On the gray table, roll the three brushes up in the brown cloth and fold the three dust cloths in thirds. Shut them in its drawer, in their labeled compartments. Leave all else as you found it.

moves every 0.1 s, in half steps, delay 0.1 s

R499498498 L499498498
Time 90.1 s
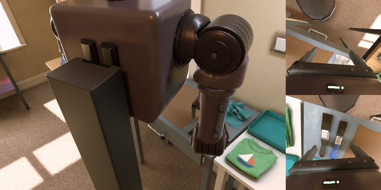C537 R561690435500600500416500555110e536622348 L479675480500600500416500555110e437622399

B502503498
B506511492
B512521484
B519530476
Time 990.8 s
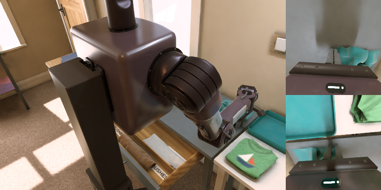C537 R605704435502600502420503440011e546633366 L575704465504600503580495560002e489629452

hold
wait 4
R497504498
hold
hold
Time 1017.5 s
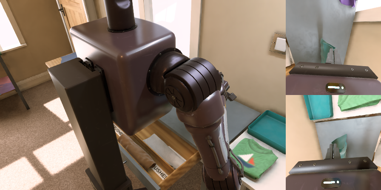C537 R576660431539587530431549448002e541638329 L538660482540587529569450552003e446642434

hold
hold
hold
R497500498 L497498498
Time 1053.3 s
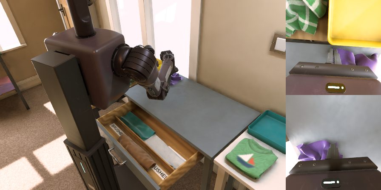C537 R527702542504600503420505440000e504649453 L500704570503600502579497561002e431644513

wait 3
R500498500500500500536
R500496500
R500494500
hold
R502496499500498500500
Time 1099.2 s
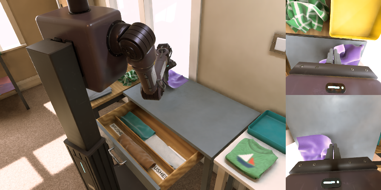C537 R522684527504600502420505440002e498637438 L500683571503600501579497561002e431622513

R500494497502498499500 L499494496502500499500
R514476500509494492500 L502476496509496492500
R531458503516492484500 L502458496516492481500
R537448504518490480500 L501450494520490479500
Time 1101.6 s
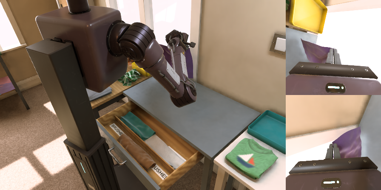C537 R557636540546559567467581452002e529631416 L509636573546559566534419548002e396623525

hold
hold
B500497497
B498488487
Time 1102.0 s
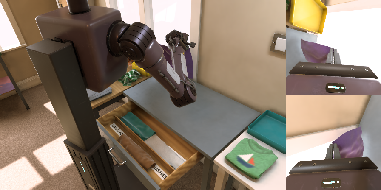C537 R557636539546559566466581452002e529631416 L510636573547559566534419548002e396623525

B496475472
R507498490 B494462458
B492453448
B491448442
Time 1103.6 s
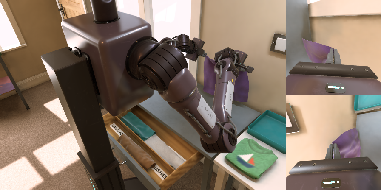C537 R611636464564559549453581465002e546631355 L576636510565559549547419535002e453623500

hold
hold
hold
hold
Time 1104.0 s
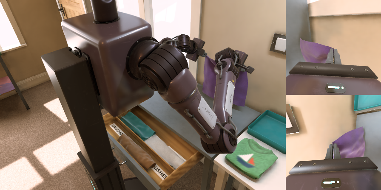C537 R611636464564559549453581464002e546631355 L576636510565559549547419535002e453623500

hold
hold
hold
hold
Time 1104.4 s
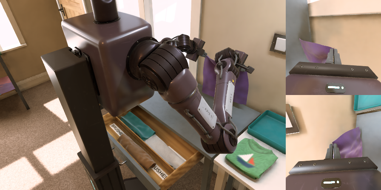C537 R611636464564559549453581465002e546631355 L576636510565559549547419535002e453623500

hold
hold
hold
hold
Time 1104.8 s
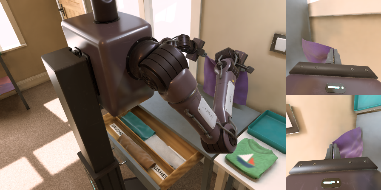C537 R611636464564559549453581464002e546631355 L576636510565559549547419535002e453623500

hold
hold
hold
hold
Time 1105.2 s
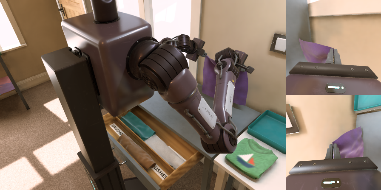C537 R611636464564559549453581464002e546631355 L576636510565559549547419535002e453623500

hold
hold
hold
hold
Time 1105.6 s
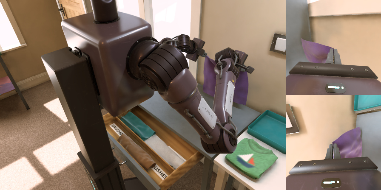C537 R611636464564559549453581464002e546631355 L576636510565559549547419535002e453623500

hold
hold
hold
hold
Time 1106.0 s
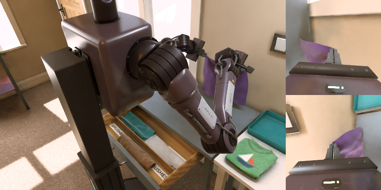C537 R611636464564559549453581464002e546631355 L576636510565559549547419535002e453623500

hold
hold
hold
hold
L496498502
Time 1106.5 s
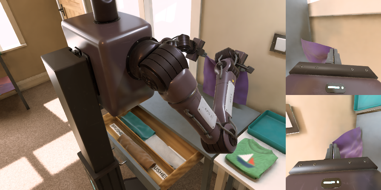C537 R611636464564559549453581464002e546631355 L576636510565559549547419535002e453623500

L494498505
L492500507
R497498500 L492500507
L492498507
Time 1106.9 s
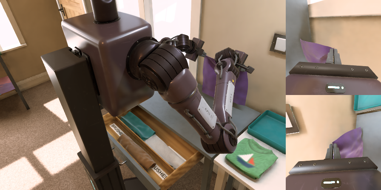C537 R611636464564559549453581464002e546631355 L575636511565559549547419535002e452624500

R497500500 L492498507
L492498507
L492498507500498500500
hold
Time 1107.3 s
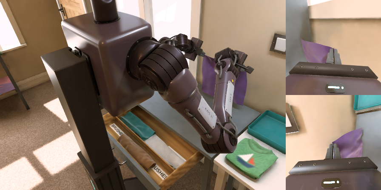C537 R610636464564559549453581464002e546630355 L574636513565559549547419535002e451624500

hold
hold
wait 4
R498522499499500502500 L496512499
R498546499498502503500 L497528498499500502500
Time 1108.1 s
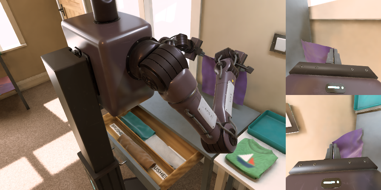C537 R611637464564559549453581465002e546631355 L574636513564559549547419536002e450624500

R498556496496502502500 L498534499498500503500
R495550494496500502500 L495530496496500505500
R476536479496500505500 L474522481496500505500
R454518465495500506500 L453514467495500506500
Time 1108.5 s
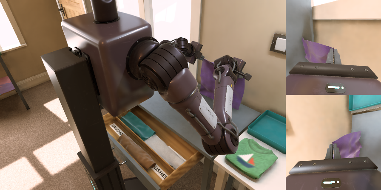C537 R610647464563561547451579463002e546630353 L573643513563561548549421537002e450625499

R443508457494500508500 L441510458495500506500
R445510456494502508500 L441510458496500509500
R452524464492502511500 L449524464493500512500
R462538471489500514500 L459540471489500514500
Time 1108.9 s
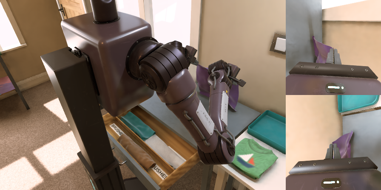C537 R599651456560566545447575460002e541632346 L562646505560566545553425540002e442627497

R468542473489500514500 L463548472489500514500
R466542472488500513500 L462546471489500514500
R462540471488500513500 L459542469489500514500
R462538471489502514500 L457544467489500514500
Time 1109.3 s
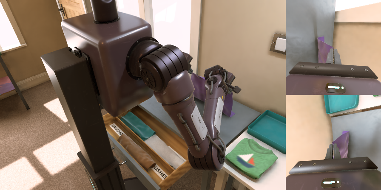C537 R591661449551577539439564453002e531636344 L553657497551577538561436546002e436634487

R462538471489502514500 L457544470489500514500
R463540472488500516500 L459544471489500514500
R466542472488500516500 L459544471490498517500
R465542473488500516500 L462544471490498517500
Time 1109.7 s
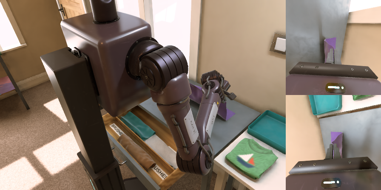C537 R583668444543584533433554450002e524638345 L545666492544584532567445550002e432637480

R463540472486500515500 L462544471488500516500
R465540471486500515500 L459544471488500516500
R465540471489500514500 L460544470488500516500
R463540472489500514500 L462544471489500514500
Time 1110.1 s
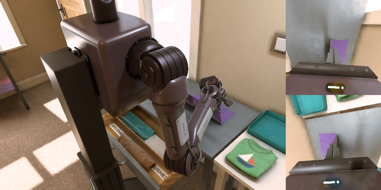C537 R576678438533591525427541445002e514641347 L536676485533591525573459555002e430640471

R463538472486500515500 L461544473489500514500
R465538473486500515500 L461542473491500516500
R468536476489502514500 L463540472489500514500
R470534477492502511500 L467536475490500513500
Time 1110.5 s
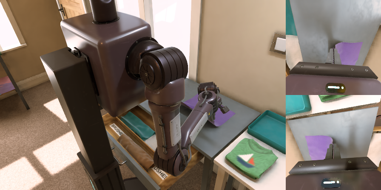C537 R567688431521597515423526442002e506642349 L527687478521596516577474558002e426641461

R472530477492500511500 L468534476492500511500
R472530477492500511500 L468534479492500511500
R471532478492500511500 L468534479492500511500
R472532477490500510500 L470534477493500512500
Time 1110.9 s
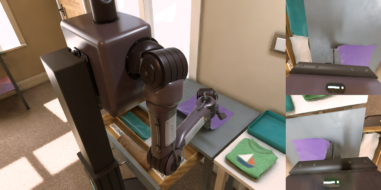C537 R561695427512599509421515441002e501641350 L521695473512599509579485559002e425641455

R471532475490500513500 L468536476492500514500
R471530478490500513500 L468532476490500513500
R480518487 L478520486
R494504495
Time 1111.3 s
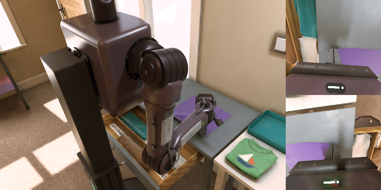C537 R555701423504600503420505440002e498641351 L515701469504600503580495560002e425641451

hold
hold
hold
R500498497499500502540 L498498499499500502540
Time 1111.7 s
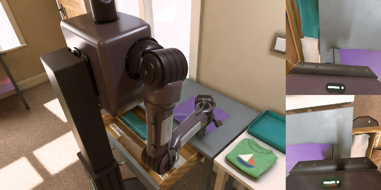C537 R555702422503600502420504440002e498641351 L514702468503600503580496560002e424641451

R500498497499500502540 L498496499499500502540
R498496499498500499540 L497496500500500500540
R497496498498500499538 L497496498500500500540
R497496498500500500500 L497498498500498500540
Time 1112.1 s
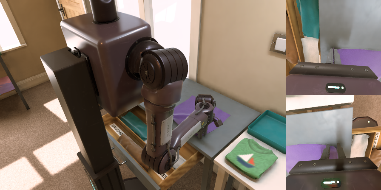C537 R555702422503600501420503440037e498641351 L514702468503600502580497560016e424641450

L498498499500498500530
R497496500 L498496499
hold
hold
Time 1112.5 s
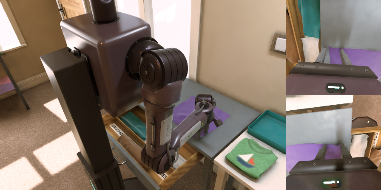C537 R555701422503600501420503440046e498641352 L514701468503600502579497561046e424641450

hold
L498498499
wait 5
L500500500
hold
hold
hold
R498482499 L497484500499500502500
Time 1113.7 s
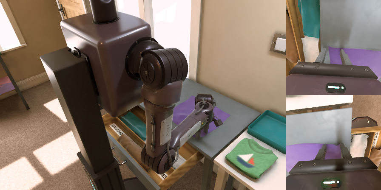C537 R555701422503600502420503440046e498641352 L514701468503600502579497561046e425641450

R500468500499500502500 L497466500
R500462500 L498460499499502502500
R500464503499498502500 L502466501
R514482511 L516482512499500502500
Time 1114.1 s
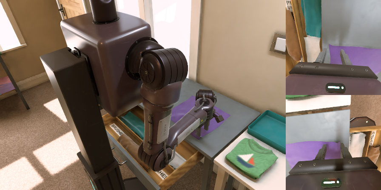C537 R555695422502600501420502440046e495642354 L514695468502600501580498560046e426641447

R527500521 L532498524499500502500
R535508524499500502500 L541506529
R533508525 L541508529499500502500
R532506524 L538508529
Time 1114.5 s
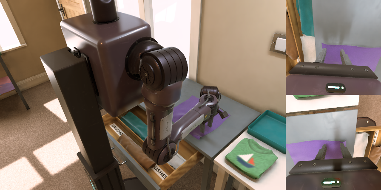C537 R562695427501600500421501439046e501642362 L522695474500600500580500560046e437642448

R527504521499500502500 L535506527500500500500
R516502512 L521502516
hold
hold
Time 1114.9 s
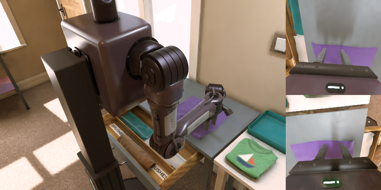C537 R566696431499600500421499439046e505642366 L527696478500600500580501560046e442642451

hold
hold
hold
R503508500 L500508503
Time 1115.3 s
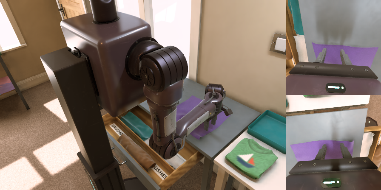C537 R566696430500600500421500439046e505642366 L527696478500600500580500560046e442642451

R504516501501502498500 L501516506
R504520501 L501520506
R503518500 L502518504
R501516498 L500516503
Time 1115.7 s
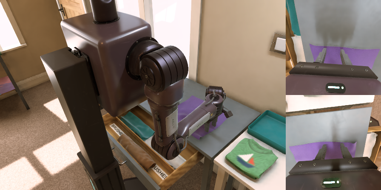C537 R567699431500600500420500440046e507643365 L528699479500600500580500560046e442642452

R500512500 L500512500
R498510499 L498510499
R497508500 L498508499
R497506500 L500504500
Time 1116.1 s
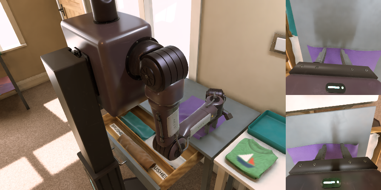C537 R567703431500600500420500440046e508643364 L528703479500600500580500560046e443642453

hold
L498500499
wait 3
R498500499 L497500500
R498502499 L497502500
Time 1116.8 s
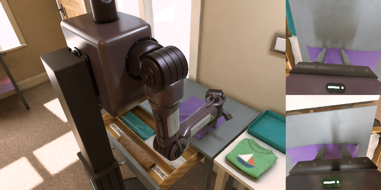C537 R567703431500600500420500440046e508643364 L528703479500600500580500560046e443642454

R498504499
R498506499 L498502499
R498504499
R498504499 L498502499
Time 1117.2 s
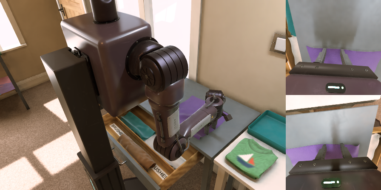C537 R567704431500600500420500440046e509642364 L528704480500600500580500560046e442642454

hold
L500502500
L500504500
L498504499
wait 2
R498502499500500500497 L498504499500500500497
hold
R498504499
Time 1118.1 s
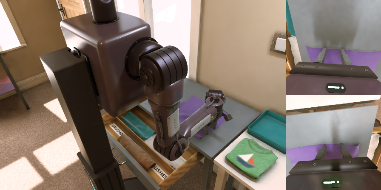C537 R567704431500600500420500440046e509642364 L528704480500600500580500560046e443642454

R498504499500500500508 L498504499500500500508
R498502499500500500497
L498504499500500500497
R498504499
R498504499500500500508
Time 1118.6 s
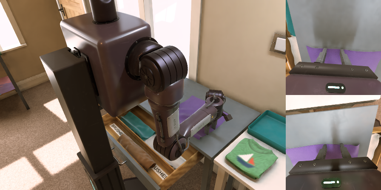C537 R567704431500600500420500440044e509642364 L528704480500600500580500560044e443642454

L497504498500500500508
R498502499500500500497 L497504498500500500497
hold
R498504499
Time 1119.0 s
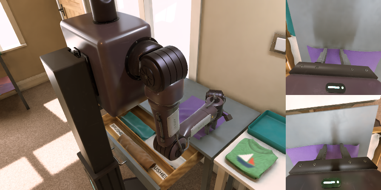C537 R567704431500600500420500440042e509642364 L528704480500600500580500560041e443642454

hold
R498504499500500500497 L498506499500500500497
hold
R498504499500500500497 L497504500500500500497
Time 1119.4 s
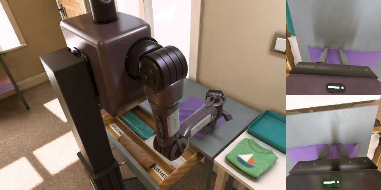C537 R567704431500600500420500440035e509642364 L528704480500600500580500560036e443642454

hold
R498502499500500500497 L498504499502500501497
hold
R498504499500500500497 L497504500500500500497
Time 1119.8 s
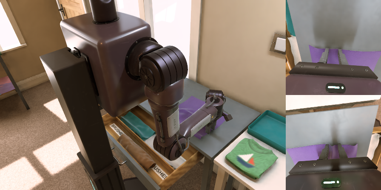C537 R567704431500600500420500440029e509642364 L528704480500600500580500560031e443642454

hold
R498502499500500500497 L497504498500500500497
hold
R498504499500500500497 L497506498500500500497
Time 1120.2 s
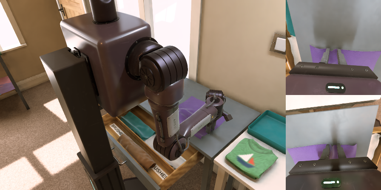C537 R567704431500600500420500440023e509642364 L528704480500600500580500560025e443642454

hold
R498502499500500500497 L496504499500500500497
hold
R498504499500500500497 L498506499500500500497
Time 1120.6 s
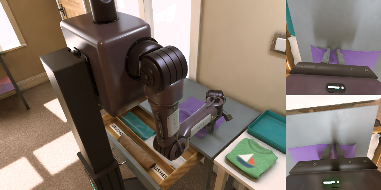C537 R567704431500600500420500440018e509642364 L528704480500600500580500560020e442642454

hold
R498504499498500499497 L498504499500500500497
hold
R498504499500500500497 L498504499500500500497
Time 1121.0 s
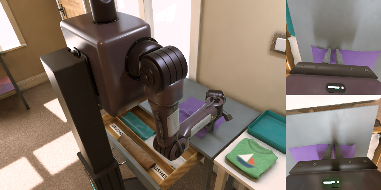C537 R567704431500600500420500440012e509642364 L528704480500600500580500560015e443642454

hold
R497504498500500500497 L496506499500500500497
hold
R498504496500500500497 L496504499499498502497
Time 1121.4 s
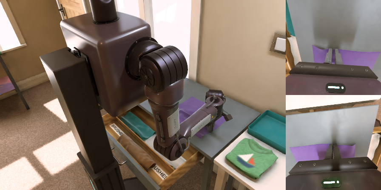C537 R567704431500600500420500440003e509642364 L528704480500600500580500560009e442642454

hold
L498504499502500501497
R498506499
hold
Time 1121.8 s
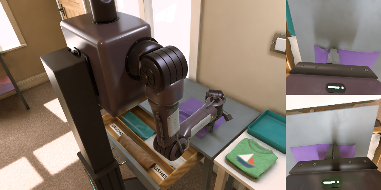C537 R567704431500600500420501440002e509642364 L528704480500600500580500560000e443642454

R498506496500500500508
hold
hold
R498504499
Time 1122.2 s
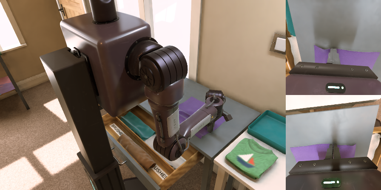C537 R567704431500600501420501440003e509642364 L528704480500600500580500560000e443642454

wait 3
R497506498
hold
hold
R500504497 L498506499
hold
hold
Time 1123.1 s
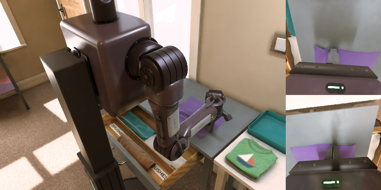C537 R567704431500600501420501440003e509642364 L528704480500600500580500560000e443642454

L498504499
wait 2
L498494499
L498490499
L498486499
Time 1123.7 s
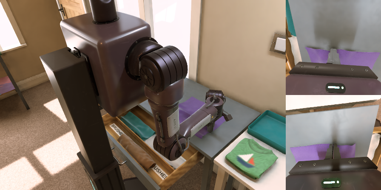C537 R567704431500600500420501440003e509643364 L528703480500600500580500560000e443642454

L498484499498500499500
L498488499
hold
hold
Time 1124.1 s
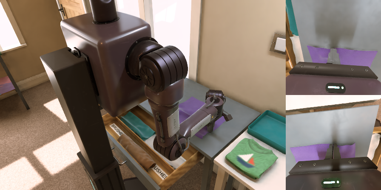C537 R567704431500600501420501440003e509643364 L528701480500600499580500560000e443642453

hold
L501496498500500500540
L501494498500500500540
L501494498502500501540
L500494497503500500540
L500492497501500498540
